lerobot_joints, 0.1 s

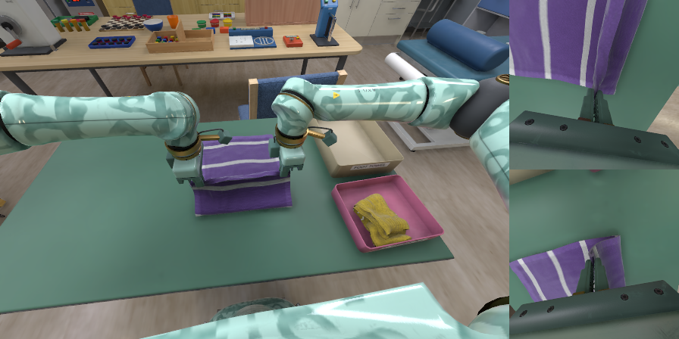R joints 95 37 -95 111 -128 102 -44, 452 -138 895, 0 -1 -100, -100 6 0, 4. L joints 102 27 -103 106 117 -94 14, 455 90 895, 0 1 -100, -100 5 0, 4. Torso joints 282. Base. Head -9 53. Camera 162 -12 1309, 59 -9 -80, -16 -99 0
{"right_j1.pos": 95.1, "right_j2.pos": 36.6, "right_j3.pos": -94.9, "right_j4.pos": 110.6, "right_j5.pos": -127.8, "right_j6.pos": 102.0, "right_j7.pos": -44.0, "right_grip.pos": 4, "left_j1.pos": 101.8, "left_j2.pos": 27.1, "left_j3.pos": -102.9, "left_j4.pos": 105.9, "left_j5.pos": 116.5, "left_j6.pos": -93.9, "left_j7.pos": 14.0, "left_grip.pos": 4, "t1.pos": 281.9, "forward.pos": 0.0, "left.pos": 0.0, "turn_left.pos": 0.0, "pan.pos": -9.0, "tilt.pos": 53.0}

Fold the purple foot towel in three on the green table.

{"right_j1.pos": 92.5, "right_j2.pos": 35.0, "right_j3.pos": -95.9, "right_j4.pos": 104.9, "right_j5.pos": -128.9, "right_j6.pos": 98.7, "right_j7.pos": -46.1, "right_grip.pos": 4, "left_j1.pos": 98.0, "left_j2.pos": 25.6, "left_j3.pos": -102.8, "left_j4.pos": 100.1, "left_j5.pos": 113.1, "left_j6.pos": -92.4, "left_j7.pos": 9.8, "left_grip.pos": 3, "t1.pos": 281.8, "forward.pos": 0.1, "left.pos": 0.0, "turn_left.pos": 0.0, "pan.pos": -8.9, "tilt.pos": 53.0}
